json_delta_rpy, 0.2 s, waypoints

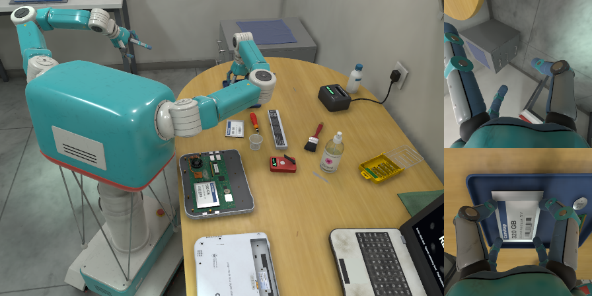R 591 -256 773, 0 1 -100, -97 23 0, 87, tips 0 -50 123, 51 0 123, 0 50 124, -52 0 123. L 484 198 898, 60 -20 -77, -80 -9 -60, 60, tips 0 37 123, 96 0 108, 0 -36 123, -96 0 108. Base. Camera -665 -697 1674, 67 27 -69, 40 -92 3

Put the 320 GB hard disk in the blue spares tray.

{"right": {"position": {"x": 0.1, "y": 0.5, "z": -1.7}, "rotation": {"roll": 0.0, "pitch": -0.1, "yaw": 0.0}, "grip": 0.57, "thumb": {"thumb_x": 0.0, "thumb_y": 33.5, "thumb_z": -7.8}, "index": {"index_x": -52.8, "index_y": 0.0, "index_z": -19.7}, "middle": {"middle_x": 0.0, "middle_y": -52.5, "middle_z": -19.4}, "ring": {"ring_x": 53.4, "ring_y": 0.0, "ring_z": -19.2}}, "left": {"rotation": {"roll": -0.1, "pitch": 0.0, "yaw": 0.0}, "grip": 0.48, "thumb": {"thumb_x": 0.0, "thumb_y": 0.2, "thumb_z": 0.0}, "index": {"index_x": 0.0, "index_y": 0.0, "index_z": -0.2}, "middle": {"middle_x": 0.0, "middle_y": -0.3, "middle_z": 0.1}, "ring": {"ring_x": -0.8, "ring_y": 0.0, "ring_z": -0.3}}, "base": {"forward": 0.2, "left": 0.0, "turn_left": 0.0}}
